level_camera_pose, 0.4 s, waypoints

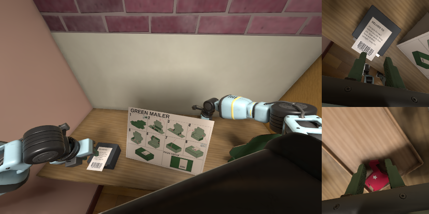R 278 617 489, -10 99 4, 36 0 93, 38. L -293 447 199, -2 96 29, 95 -7 30, 36. Base. Camera 634, 0 67 75, 100 0 0
R570654372490599504536500593038 L427612300498596529595493530036 B500500500

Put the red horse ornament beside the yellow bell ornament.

R570655372490599504536500593031
